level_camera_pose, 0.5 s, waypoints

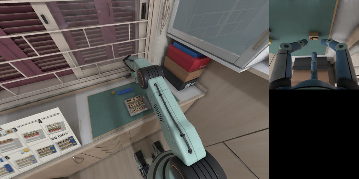R 53 613 664, 40 91 12, 19 -21 96, 43, tips 0 -30 147, 26 15 146, -26 15 146. Base. Camera 685, 0 75 66, 100 0 0
R513653416540591512519479596043t500500500i500500500m500500500 B500500500

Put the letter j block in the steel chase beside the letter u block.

R515657416540591512518479596047t500498499i502501500m498501500
